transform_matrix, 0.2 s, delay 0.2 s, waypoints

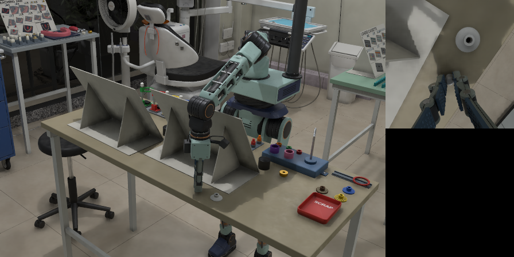R 660 208 885, 0 -1 -100, 71 70 0, 14. Base. Camera 1661 1005 1676, -70 -58 -41, -65 76 3
matrix: -0.704 0.710 -0.001 0.660 0.710 0.704 -0.006 0.208 -0.003 -0.005 -1.000 0.885; gripper: 0.014
base: 0.000 0.000 0.000

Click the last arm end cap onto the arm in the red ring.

matrix: -0.704 0.710 -0.001 0.660 0.710 0.704 -0.005 0.208 -0.003 -0.004 -1.000 0.942; gripper: 0.008
